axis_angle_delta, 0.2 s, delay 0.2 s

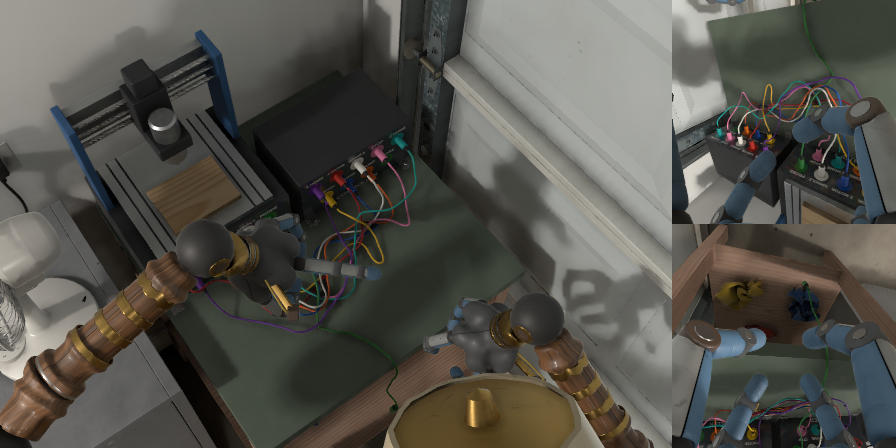R 539 -113 875, 22 32 -92, 0 94 33, 61, tips 0 -41 179, 41 0 179, 0 41 179, -41 0 179. L 641 158 1060, 28 -44 -86, -90 20 -40, 32, tips 0 26 163, 146 0 158, 0 -26 163, -146 0 158. Base. Camera 4 114 2301, 50 -2 -87, -9 -100 -3

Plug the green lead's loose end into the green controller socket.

right position: -4.9 -2.3 -4.6; rotation: 0.41 0.66 -0.63 26.0; gripper: 6.1; thumb: 0.0 0.0 0.0; index: -0.1 0.0 0.0; middle: 0.0 -0.1 0.0; ring: 0.0 0.0 0.0
left position: 0.0 -0.1 0.0; rotation: 0.93 0.20 0.29 0.1; gripper: 3.2; thumb: 0.0 0.1 0.0; index: 0.0 0.0 0.0; middle: 0.0 -0.1 0.0; ring: 0.0 0.0 0.0
base: 0.0 0.0 0.0
